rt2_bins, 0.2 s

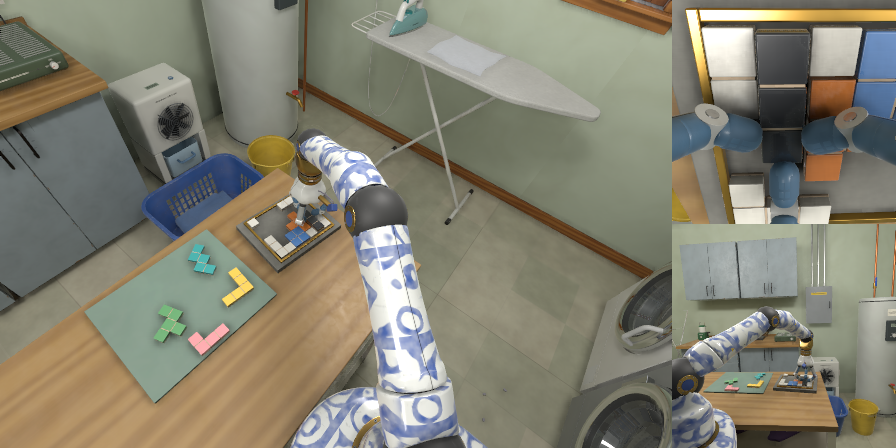R 566 -348 33, 2 3 -100, 61 79 4, 23, tips 0 -23 132, 17 10 133, -14 8 132. Base. Camera 175 130 805, 32 -52 -79, -78 -62 9

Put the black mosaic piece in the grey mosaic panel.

0 128 128 129 128 128 128 240 128 125 130 131 132 131 128 129 128 128 128 128
